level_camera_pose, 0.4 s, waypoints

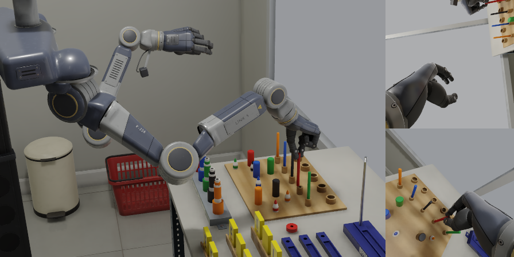R 267 779 1551, -1 100 1, 90 1 45, 0, tips 15 34 125, 17 51 125, 6 44 66, -10 41 58, -21 40 53. L 10 582 1900, 69 41 59, -72 34 61, 33, tips 15 -22 124, 24 -71 125, 6 -71 125, -10 -40 66, -21 -39 59. Base. Camera 905, -2 41 91, 100 4 0
R567695638499600501590501545000t500500500i500500500m500500500r500500500l500500500 L503645725569541559428534561033t500500500i500500500m500500500r500500500l500500500 B500500500

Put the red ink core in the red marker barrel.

R549686645492599512586501551000t502514496i501493497m500501498r500500498l500501499 L502645725569541559428534561033
